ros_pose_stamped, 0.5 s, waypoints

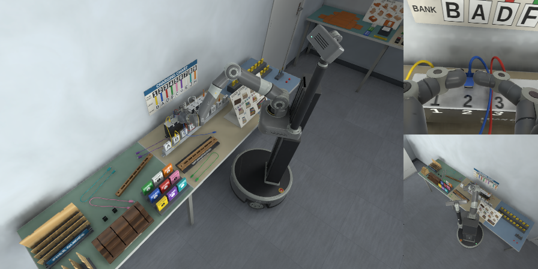R 804 104 164, 81 -43 -41, -46 -89 1, 8, tips 0 -18 158, 30 123 158, 0 13 161, -30 124 158. Base. Camera 295 1301 1442, 15 -63 -76, -97 -23 0
pose: {position: {x: 0.8037, y: 0.1038, z: 0.1641}, orientation: {x: 0.816, y: -0.197, z: 0.526, w: 0.135}}
gripper: {position: 0.0080}
thumb: {thumb_x: 0.0000, thumb_y: -0.0180, thumb_z: 0.1584}
index: {index_x: 0.0303, index_y: 0.1235, index_z: 0.1581}
middle: {middle_x: 0.0000, middle_y: 0.0133, middle_z: 0.1609}
ring: {ring_x: -0.0303, ring_y: 0.1237, ring_z: 0.1579}
base: {forward: 0.0000, left: 0.0000, turn_left: 0.000}

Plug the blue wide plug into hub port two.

pose: {position: {x: 0.8039, y: 0.1039, z: 0.1579}, orientation: {x: 0.816, y: -0.197, z: 0.526, w: 0.135}}
gripper: {position: 0.0000}
thumb: {thumb_x: 0.0000, thumb_y: -0.0109, thumb_z: 0.1538}
index: {index_x: 0.0303, index_y: 0.1234, index_z: 0.1582}
middle: {middle_x: 0.0000, middle_y: 0.0022, middle_z: 0.1548}
ring: {ring_x: -0.0303, ring_y: 0.1236, ring_z: 0.1580}
base: {forward: 0.0001, left: 0.0000, turn_left: 0.000}
